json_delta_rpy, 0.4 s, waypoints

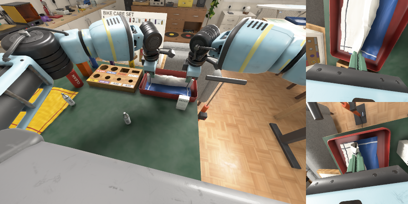R 639 -73 73, 24 0 -97, -97 0 -24, 2. L 641 111 71, 25 0 -97, -97 2 -25, 2. Base. Head 12 52. Camera 197 15 416, 60 13 -79, 21 -98 0

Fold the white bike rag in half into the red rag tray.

{"right": {"position": {"x": -18.0, "y": 0.3, "z": -18.9}, "rotation": {"roll": -0.1, "pitch": 0.2, "yaw": 0.0}}, "left": {"position": {"x": -18.1, "y": 1.0, "z": -19.1}, "grip": 0.00}, "base": {"forward": -0.4, "left": -0.5, "turn_left": 0.0}, "head": {"pan": -0.4, "tilt": 0.0}}
